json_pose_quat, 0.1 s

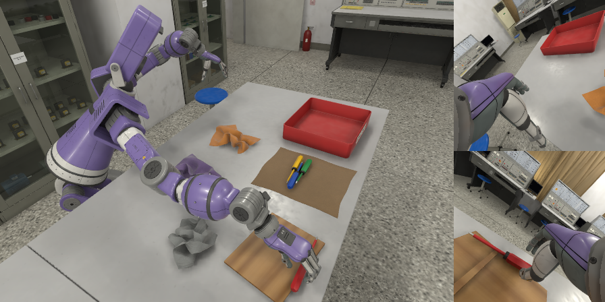R 446 -833 854, 14 -19 -97, 59 -77 24, 42, tips 15 19 124, 21 75 125, 4 75 125, -12 75 121. L 551 139 1002, 0 0 -100, -100 0 0, 96, tips 15 12 123, 21 -106 124, 4 -106 125, -12 -107 122. Base. Camera 143 -1179 1543, 27 77 -59, 93 -35 -4
{"right": {"position": [0.446, -0.833, 0.854], "rotation": [0.113, 0.941, 0.317, 0.038], "gripper": 0.042, "thumb": [0.015, 0.019, 0.124], "index": [0.021, 0.075, 0.125], "middle": [0.004, 0.075, 0.125], "ring": [-0.012, 0.075, 0.121]}, "left": {"position": [0.551, 0.139, 1.002], "rotation": [0.000, 0.707, -0.707, 0.000], "gripper": 0.096, "thumb": [0.015, 0.012, 0.123], "index": [0.021, -0.106, 0.124], "middle": [0.004, -0.106, 0.125], "ring": [-0.012, -0.107, 0.122]}, "base": [0.000, 0.000, 0.000]}

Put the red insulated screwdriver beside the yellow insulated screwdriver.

{"right": {"position": [0.449, -0.835, 0.843], "rotation": [0.101, 0.942, 0.317, 0.033], "thumb": [0.015, 0.018, 0.124]}}
